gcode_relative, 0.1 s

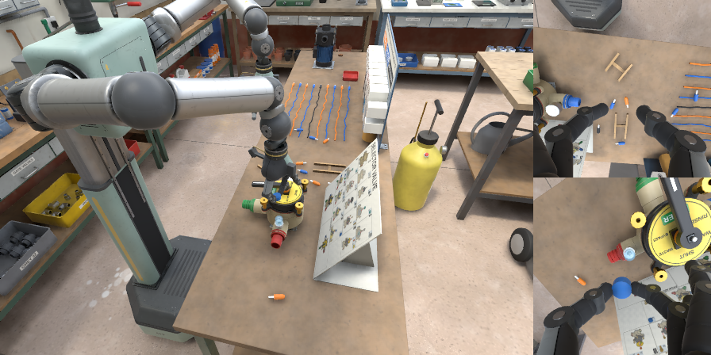R 581 -118 242, -1 -1 -100, 39 92 -1, 18, tips 0 -19 144, 23 80 145, 0 16 145, -23 84 143. L 453 302 293, 0 0 -100, -1 100 0, 33, tips 0 26 145, 23 -102 129, 0 -24 147, -23 -102 129. Base. Camera 723 -735 857, -20 73 -65, 97 23 -5

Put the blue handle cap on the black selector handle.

T1 G91 G1 X1.1 Y23.9 Z1.0 A-0.5 B0.0 C4.4 S3.1
T2 G91 G1 X0.0 Y0.0 Z0.0 A0.0 B0.0 C0.0 S32.7
